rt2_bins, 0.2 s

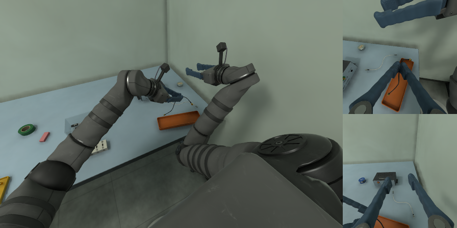R 514 -458 263, 95 -6 -32, -4 -100 9, 48. L 475 -346 174, 2 -79 -61, -99 7 -12, 0. Camera 87 -45 577, 57 -38 -73, -56 -83 0

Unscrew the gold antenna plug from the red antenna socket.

0 128 128 128 128 128 128 156 126 128 119 126 130 146 255
